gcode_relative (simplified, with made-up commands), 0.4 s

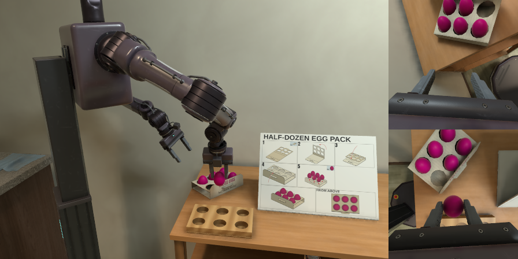R 412 -203 127, 18 22 -96, 78 -62 1, 42. L 403 85 119, 46 -26 -85, -87 -33 -37, 74. Base. Camera -199 -1147 677, 45 84 -31, 87 -49 -5

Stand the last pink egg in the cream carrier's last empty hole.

T1 G91 G1 X7.9 Y42.8 Z-2.9 A1.0 B-0.2 C15.3 S39.7
T2 G91 G1 X0.3 Y0.4 Z-0.1
